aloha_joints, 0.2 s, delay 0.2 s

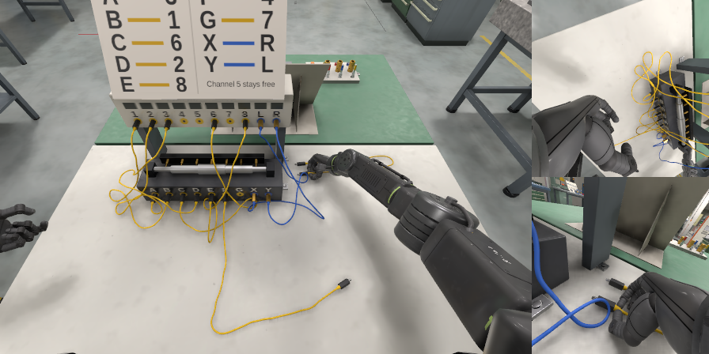R joints 52 18 -69 33 96 -27 -9, 655 -149 -2, -5 40 -91, 99 12 0, 0, tips 15 28 90, 16 44 92, 5 37 62, -8 34 55, -18 33 50. L joints 77 104 -101 97 -41 62 -101, 360 440 237, 36 -92 -16, 0 -17 99, 23, tips 14 -15 91, 14 -64 92, 6 -37 62, -8 -34 55, -18 -33 50. Torso joints 862. Base. Head 0 53. Camera 127 2 675, 61 0 -80, 0 -100 0
[1.351, 1.821, -1.763, 1.696, -0.714, 1.076, -1.759, 0.29, 0.014, -0.015, 0.091, 0.014, -0.064, 0.092, 0.006, -0.037, 0.062, -0.008, -0.034, 0.055, -0.018, -0.033, 0.050, 0.901, 0.319, -1.197, 0.577, 1.672, -0.465, -0.161, 0.00, 0.015, 0.028, 0.090, 0.016, 0.044, 0.092, 0.005, 0.037, 0.062, -0.008, 0.034, 0.055, -0.018, 0.033, 0.050, 0.862, 0.000, 0.000, 0.000, -0.002, 0.919]

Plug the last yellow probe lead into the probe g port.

[1.352, 1.822, -1.764, 1.696, -0.713, 1.077, -1.761, 0.29, 0.013, -0.014, 0.091, 0.014, -0.064, 0.091, 0.006, -0.037, 0.062, -0.009, -0.034, 0.054, -0.018, -0.033, 0.050, 0.960, 0.432, -1.347, 0.788, 1.586, -0.443, 0.105, 0.00, 0.016, 0.040, 0.085, 0.018, 0.032, 0.084, 0.005, 0.037, 0.057, -0.008, 0.034, 0.052, -0.017, 0.033, 0.047, 0.863, 0.000, 0.000, 0.000, -0.002, 0.918]
